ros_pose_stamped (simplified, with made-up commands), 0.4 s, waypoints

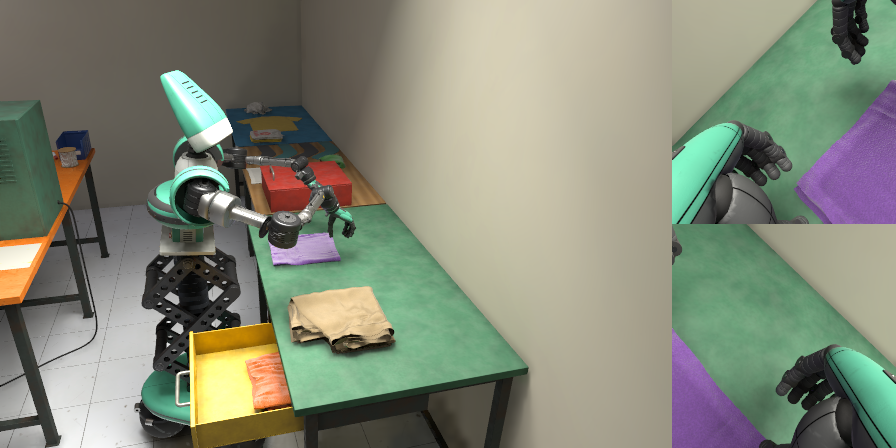R 547 -40 909, -12 7 -99, 96 26 -9, 44, tips 15 17 124, 21 76 126, 4 76 126, -13 77 121, -28 79 109. L 520 160 915, -10 -11 -99, -92 38 6, 44, tips 15 -17 124, 21 -76 125, 4 -77 126, -12 -77 122, -28 -79 109. Base. Camera 72 -1836 1841, 23 87 -43, 97 -25 1
right_pose: {position: {x: 0.5474, y: -0.0400, z: 0.9091}, orientation: {x: -0.608, y: -0.791, z: 0.007, w: 0.069}}
right_gripper: {position: 0.0441}
right_thumb: {thumb_x: 0.0150, thumb_y: 0.0172, thumb_z: 0.1245}
right_index: {index_x: 0.0209, index_y: 0.0762, index_z: 0.1255}
right_middle: {middle_x: 0.0039, middle_y: 0.0765, middle_z: 0.1256}
right_ring: {ring_x: -0.0127, ring_y: 0.0768, ring_z: 0.1214}
right_little: {little_x: -0.0277, little_y: 0.0787, little_z: 0.1091}
left_pose: {position: {x: 0.5195, y: 0.1600, z: 0.9153}, orientation: {x: 0.558, y: -0.827, z: 0.017, w: 0.074}}
left_gripper: {position: 0.0442}
left_thumb: {thumb_x: 0.0147, thumb_y: -0.0173, thumb_z: 0.1242}
left_index: {index_x: 0.0211, index_y: -0.0764, index_z: 0.1253}
left_middle: {middle_x: 0.0039, middle_y: -0.0766, middle_z: 0.1256}
left_ring: {ring_x: -0.0123, ring_y: -0.0768, ring_z: 0.1218}
left_little: {little_x: -0.0275, little_y: -0.0790, little_z: 0.1089}
base: {forward: 0.0000, left: 0.0000, turn_left: 0.000}

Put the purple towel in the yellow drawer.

right_pose: {position: {x: 0.5503, y: -0.0506, z: 0.8832}, orientation: {x: -0.644, y: -0.761, z: -0.001, w: 0.080}}
right_gripper: {position: 0.0438}
right_thumb: {thumb_x: 0.0152, thumb_y: 0.0177, thumb_z: 0.1246}
right_index: {index_x: 0.0208, index_y: 0.0763, index_z: 0.1255}
right_ring: {ring_x: -0.0127, ring_y: 0.0773, ring_z: 0.1213}
right_little: {little_x: -0.0276, little_y: 0.0789, little_z: 0.1091}
left_pose: {position: {x: 0.5616, y: 0.1425, z: 0.8845}, orientation: {x: 0.621, y: -0.779, z: 0.006, w: 0.081}}
left_gripper: {position: 0.0445}
left_thumb: {thumb_x: 0.0148, thumb_y: -0.0171, thumb_z: 0.1242}
left_middle: {middle_x: 0.0039, middle_y: -0.0768, middle_z: 0.1255}
left_little: {little_x: -0.0275, little_y: -0.0792, little_z: 0.1088}
base: {forward: 0.0002, left: 0.0000, turn_left: 0.000}
